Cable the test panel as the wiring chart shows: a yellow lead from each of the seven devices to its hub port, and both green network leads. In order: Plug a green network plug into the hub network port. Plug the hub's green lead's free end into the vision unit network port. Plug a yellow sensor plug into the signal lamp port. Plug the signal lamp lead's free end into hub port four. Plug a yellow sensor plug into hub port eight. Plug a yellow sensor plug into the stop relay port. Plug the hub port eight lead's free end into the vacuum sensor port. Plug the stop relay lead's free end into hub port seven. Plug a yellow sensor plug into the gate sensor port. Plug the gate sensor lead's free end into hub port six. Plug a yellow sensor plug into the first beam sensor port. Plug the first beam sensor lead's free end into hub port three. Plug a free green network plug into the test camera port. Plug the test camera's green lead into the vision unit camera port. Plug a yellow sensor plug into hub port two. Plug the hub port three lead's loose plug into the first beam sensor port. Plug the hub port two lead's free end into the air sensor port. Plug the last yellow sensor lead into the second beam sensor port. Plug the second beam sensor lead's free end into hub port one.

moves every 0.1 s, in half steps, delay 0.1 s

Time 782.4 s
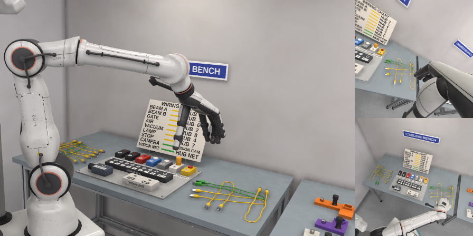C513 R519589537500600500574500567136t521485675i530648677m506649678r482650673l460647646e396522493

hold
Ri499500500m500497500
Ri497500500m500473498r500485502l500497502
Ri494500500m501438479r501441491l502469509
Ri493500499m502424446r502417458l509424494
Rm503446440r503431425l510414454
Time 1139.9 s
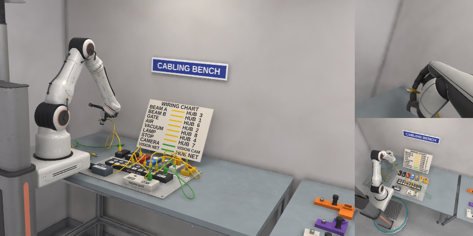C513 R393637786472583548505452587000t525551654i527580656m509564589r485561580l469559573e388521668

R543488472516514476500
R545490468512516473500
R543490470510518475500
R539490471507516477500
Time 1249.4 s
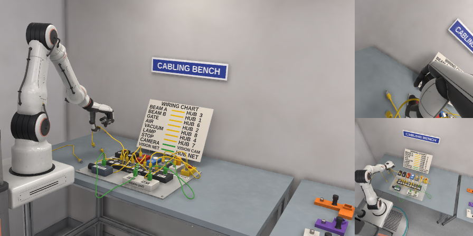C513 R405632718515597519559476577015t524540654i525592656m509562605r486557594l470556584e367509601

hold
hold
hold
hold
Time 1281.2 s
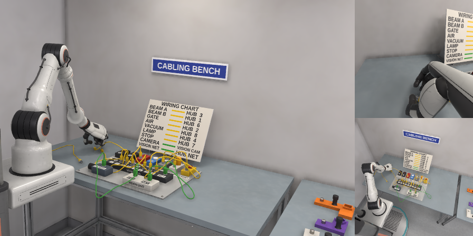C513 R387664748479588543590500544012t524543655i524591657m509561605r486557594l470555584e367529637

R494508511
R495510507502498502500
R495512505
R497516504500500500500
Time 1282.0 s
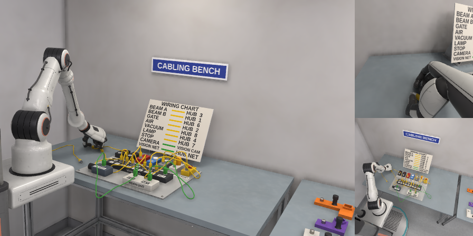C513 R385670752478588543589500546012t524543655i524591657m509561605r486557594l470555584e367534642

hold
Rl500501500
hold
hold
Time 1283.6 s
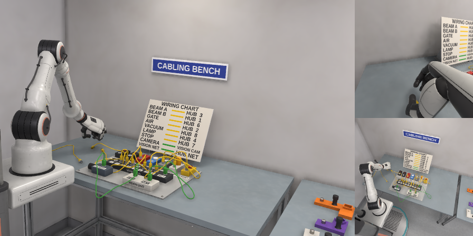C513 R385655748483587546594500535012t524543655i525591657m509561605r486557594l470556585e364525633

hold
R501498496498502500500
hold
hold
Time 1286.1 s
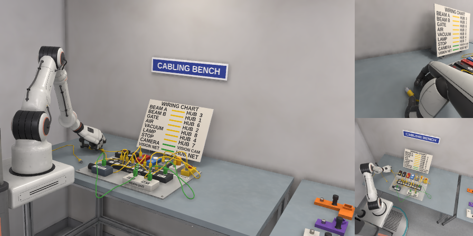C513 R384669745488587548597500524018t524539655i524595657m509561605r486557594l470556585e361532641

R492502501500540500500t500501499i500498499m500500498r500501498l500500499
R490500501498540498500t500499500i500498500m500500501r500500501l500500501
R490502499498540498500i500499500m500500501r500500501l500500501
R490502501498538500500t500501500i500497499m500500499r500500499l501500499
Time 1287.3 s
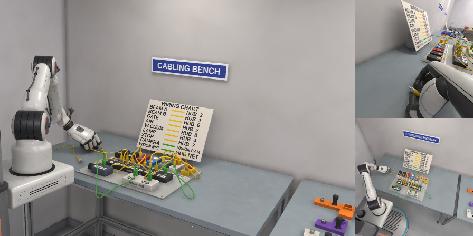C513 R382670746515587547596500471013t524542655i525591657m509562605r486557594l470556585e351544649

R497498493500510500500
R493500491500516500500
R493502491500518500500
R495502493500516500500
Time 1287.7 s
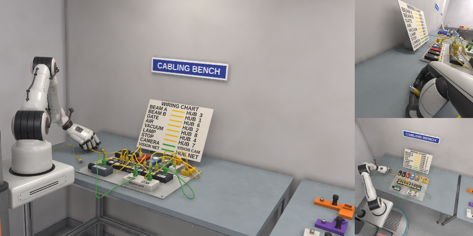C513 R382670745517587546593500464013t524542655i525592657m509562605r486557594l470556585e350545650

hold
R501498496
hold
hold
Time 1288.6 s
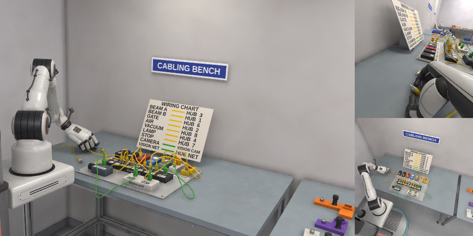C513 R381671745521587544591500458013t524542655i525592657m509562605r486557594l470556585e349547651

hold
R503496494
hold
hold
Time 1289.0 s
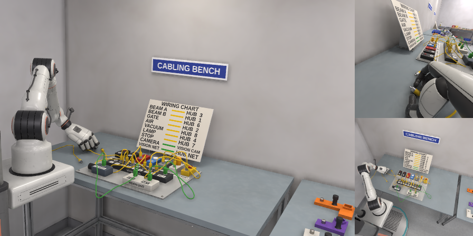C513 R381670744521587544591500458013t524542655i525592657m509562605r486557594l470556585e349546650

R500498498
Rt500502500i500498500
Rt500505500i500495500
hold
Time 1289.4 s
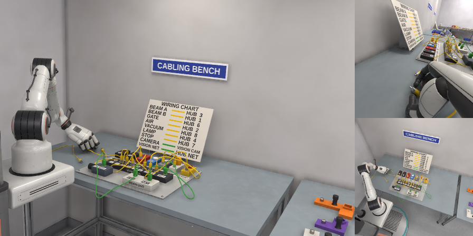C513 R381670744521587544591500458012t525543655i525591657m509562605r486557594l470556585e349546650

Ri501495500
Rt500502500i501495500
Rt500502500i501495500
Rt500503500i500495500
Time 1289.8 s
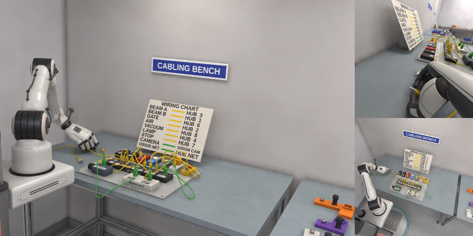C513 R381670744521587544591500458004t525548655i526585657m509562605r486557594l470556585e349546650

Rt500499500i500499500
Rt500502498i500497498m500500499r500500499l500500499
Rt501505497i501494497m500500496r500500496l501500496
Rt501507497i501493497m500500495
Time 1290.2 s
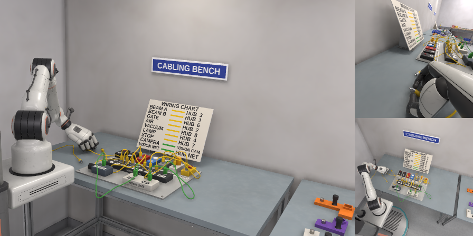C513 R381670744521587544591500458003t524548654i526582657m509562604r486557594l469556584e349546650

Rm500500495r500500496l501501496
Rm500500495r500500496l501501496
Rm500500496r500500496
Rm500500496r500501496l501501497
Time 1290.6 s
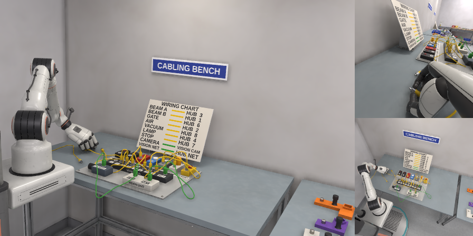C513 R381670744521587544591500458001t525549654i526581656m509562598r486557588l470557579e349546650

Rt500508498i501493497m500500496r500501496l500501497
R500494498t501515494i502486493m500501496l500501497
R500490498t503522489i504479488r499501497
R500480498t504523488i505478487m500501497l500501498
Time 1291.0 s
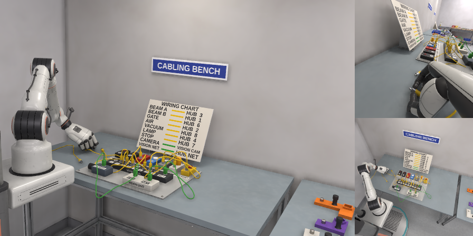C513 R381670744521587544591500458000t524550654i526581656m509562593r486558583l470558575e349546650

R501468496r499502498l500501498
R503452494498498500500m500501498r500502498l500501498
R509440493492494497500r500502498
R518434488485488492500r500502498
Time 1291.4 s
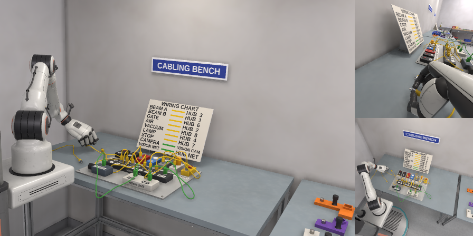C513 R382662743520588544591499459000t524550654i526580656m509564590r486560581l469559573e349542648

R523434483480482487500
R531440478472474482500
R538450473467470477500
R543460472463466474500
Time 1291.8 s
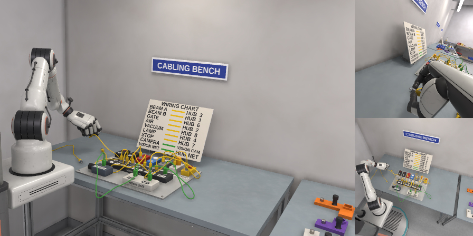C513 R388649739524592531596483476000t524550654i526580656m509564590r486561580l469559572e352535642

R543468470463464474500
R543474470463464474500
R543478470463466474500
R543482470461466474500
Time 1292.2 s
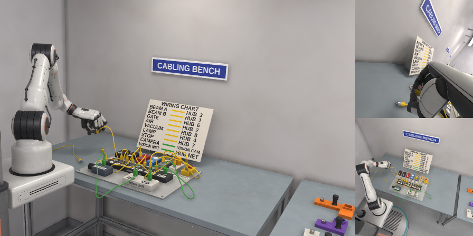C513 R397643732536593512592463511000t524550654i526580656m509564590r486561580l469559572e354530637

R543484470461464474500
R543484468463464474500
R543484468463464474500
R543484470463464474500
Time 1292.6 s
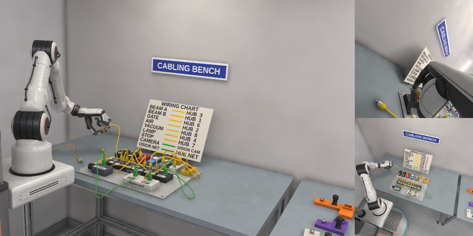C513 R407639725551586497577455546000t524550654i526580656m509564590r486561580l469559572e357526633

R541484470463464476500
R541484468463466476500
R541486468463464474500
R541490470463464474500
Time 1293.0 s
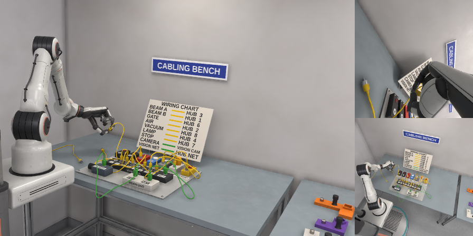C513 R417635719568572490552462576000t524550654i526580656m509564590r486561580l469559572e360522628

R543494470463464476500
R543500468463464476500
R541506468465466477500
R537516471469468479500
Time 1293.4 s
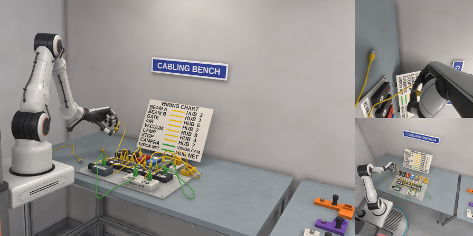C513 R427634713583555492522481596000t524550654i526580656m509564590r486561580l469559572e364518623

R532524476474474484500
R525534481479480489500
R516538486487486492500
R509538491493492495500
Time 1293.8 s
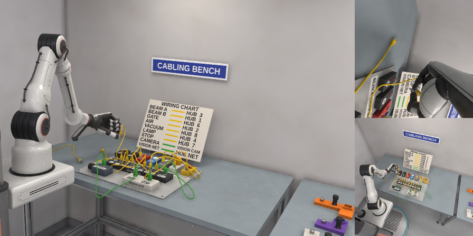C513 R433640709590544498503498600000t524550654i526580656m509564590r486561580l469559572e369519623

R505534495
R500524498
R500514498
hold
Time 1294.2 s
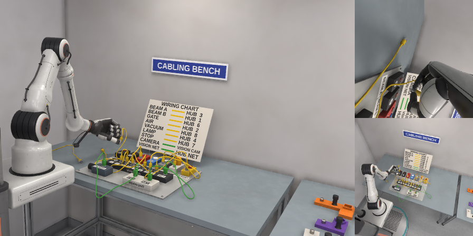C513 R434646708591542499501500600000t524550654i526580656m509564590r486561580l469559572e370522628

R501502496
hold
hold
R500502498500500498500
R502508498503500496500
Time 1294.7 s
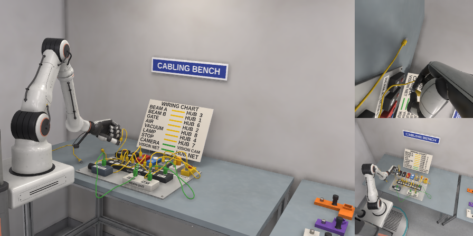C513 R434647708591542499501500600000t524550654i526580656m509564590r486561580l469559572e371523629

R504518499503500494500
R506522499503500492500
R504518499501500492500
R502512498501500494500
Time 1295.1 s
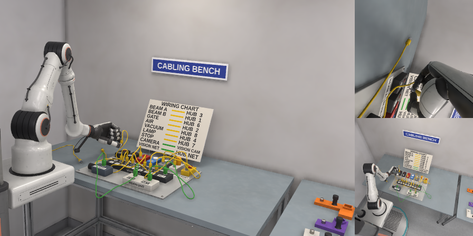C513 R435651708592538500501498600000t524550654i526580656m509564590r486561580l469559572e371527634

hold
hold
hold
hold
R507500493502492500500
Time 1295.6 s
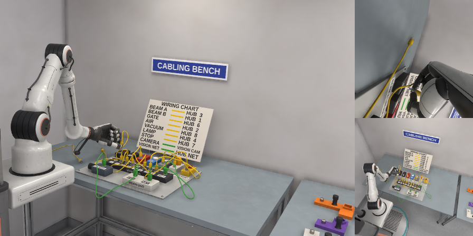C513 R435652708593536500501498600000t524550654i526580656m509564590r486561580l469559572e371529636

R512504490502484502500
R514508486502482502500
R512512488502482502500
R505516491
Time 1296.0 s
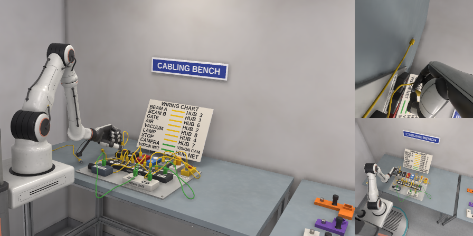C513 R437653707593537508492497600000t524550654i526580656m509564590r486561580l469559572e375528635

R500518498
R491512505
R484506510
R480500513
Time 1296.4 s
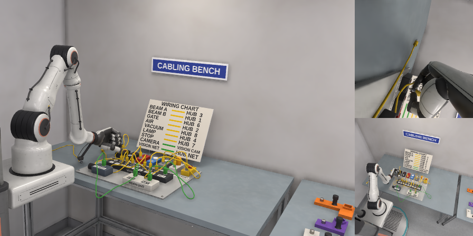C513 R437657707592538513487497599000t524550654i526580656m509564590r486561580l469559572e377530637

R480498513
R482498510
R489496504
R502496498500498500500
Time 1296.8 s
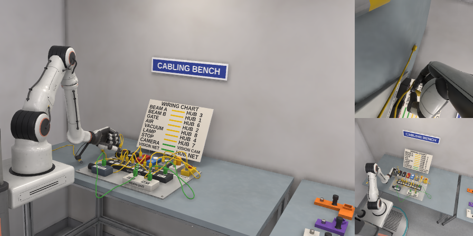C513 R433657711592538513488497599000t524550654i526580656m509564590r486561580l469559572e374531638

R514494490
R516494486
R512494488
hold
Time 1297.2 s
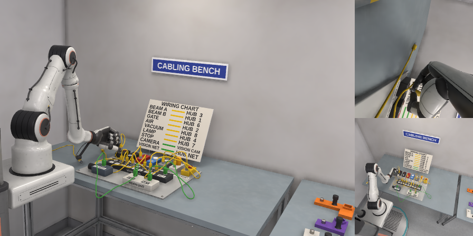C513 R434657710592538513487497599000t524550654i526580656m509564590r486561580l469559572e375530637

hold
R500498498
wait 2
R501500496
R501502496500500502500
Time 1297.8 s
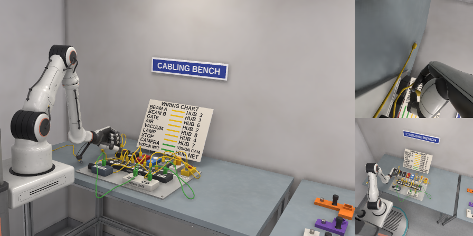C513 R435657709592538513487497599000t524550654i526580656m509564590r486561580l469559572e376530637

R503504496
R502504498500500502500
R500506498
R498504498
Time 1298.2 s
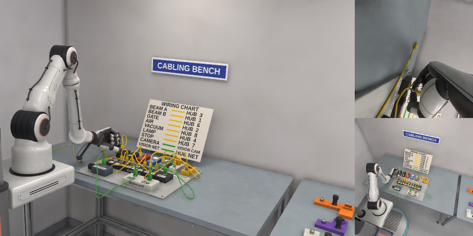C513 R436658709591539513487497599000t524550654i526580656m509564590r486561580l469559572e376530637

R496504497
hold
R496502497
R495502495
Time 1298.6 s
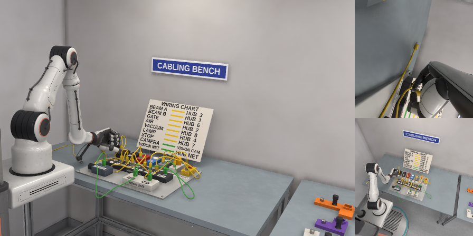C513 R435659709591539513487497599000t523550654i526580656m509564590r486561580l469559572e376531638

R493502495
R495504495
R497506495
R497508495
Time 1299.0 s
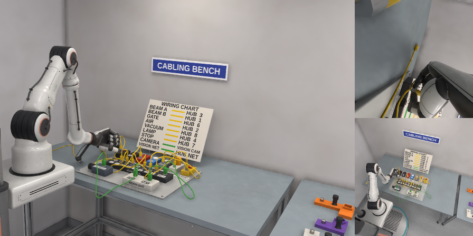C513 R434659709591539513487497599000t522551654i526580656m509564590r486561580l469559572e376531638

R497510495
R499510496
R499510494
R499510494
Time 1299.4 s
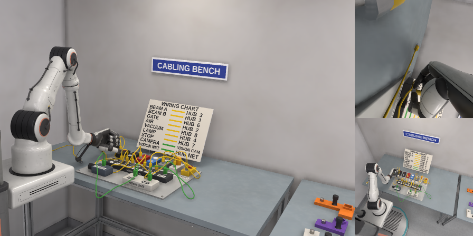C513 R434660709591539514487497599000t521551653i526580656m509564590r486561580l469559572e376532639

hold
R499510494
hold
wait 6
R499512494
